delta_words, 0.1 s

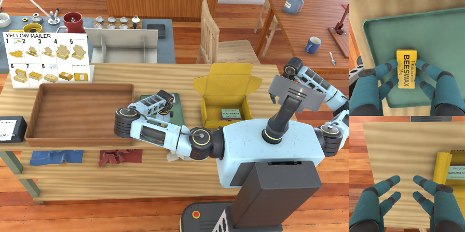R 597 1107 981, 3 100 1, -100 3 -7, 24, tips 19 -20 131, 19 20 131, -19 20 131, -19 -20 131. L 22 1251 881, 0 100 0, -2 0 100, 30, tips 19 22 130, 19 -23 131, -19 -23 131, -19 22 131. Base. Camera 1275, 5 79 61, 100 -7 0

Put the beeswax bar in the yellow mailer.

R right 0 tipaway 0 open 1t500500500i500501500m500500500r500500500 L right 2 up 29 tipaway 0 close 15t500481493i500531486m500530487r500471487 B500500500
